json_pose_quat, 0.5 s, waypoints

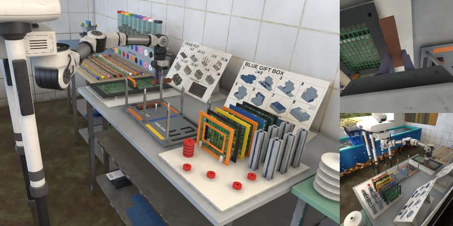R 861 244 893, -1 0 -100, 3 -100 0, 30. Base. Camera 1 -1107 1405, 53 75 -41, 83 -55 6
{"arm": {"position": [0.861, 0.244, 0.893], "rotation": [0.001, 1.000, 0.014, -0.003], "gripper": 0.030}, "base": [0.000, 0.000, 0.000]}

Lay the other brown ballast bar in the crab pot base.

{"arm": {"position": [0.844, 0.203, 1.001], "rotation": [0.001, 1.000, 0.012, -0.002], "gripper": 0.000}}
